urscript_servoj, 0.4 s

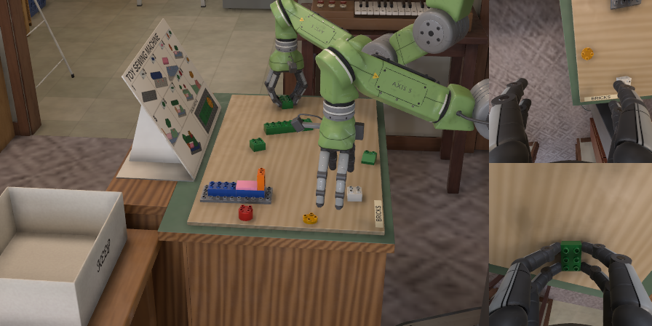R joints 54 11 32 65 128 138 77, 361 -580 32, 0 0 -100, 100 -6 0, 26, tips 19 -20 147, 18 23 147, -18 22 147, -18 -21 146. L joints -18 -20 86 48 63 -151 140, 468 71 135, 0 0 -100, -51 -86 0, 126, tips 18 74 147, 18 -74 147, -18 -74 147, -18 74 147. Torso joints 704. Base. Camera 968 1285 891, -22 -85 -48, -97 26 -2
servoj([0.9398, 0.1883, 0.5512, 1.1431, 2.2297, 2.4072, 1.3461]) # right
rq_move(202) # right
set_thumb([0.019, -0.020, 0.147]) # right
set_index([0.018, 0.023, 0.147]) # right
set_middle([-0.018, 0.022, 0.147]) # right
set_ring([-0.018, -0.021, 0.146]) # right
servoj([-0.3131, -0.3415, 1.4958, 0.8343, 1.0919, -2.6328, 2.4446]) # left
rq_move(0) # left
set_thumb([0.018, 0.074, 0.147]) # left
set_index([0.018, -0.074, 0.147]) # left
set_middle([-0.018, -0.074, 0.147]) # left
set_ring([-0.018, 0.074, 0.147]) # left
set_torso([0.704])
set_base([0.000, 0.000, 0.0000])

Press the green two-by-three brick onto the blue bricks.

servoj([0.9146, 0.1575, 0.6278, 1.1461, 2.1566, 2.5053, 1.2895]) # right
rq_move(234) # right
set_thumb([0.019, -0.001, 0.138]) # right
set_index([0.018, -0.003, 0.135]) # right
set_middle([-0.018, -0.005, 0.135]) # right
set_ring([-0.018, 0.004, 0.136]) # right
set_base([0.000, 0.000, 0.0001])
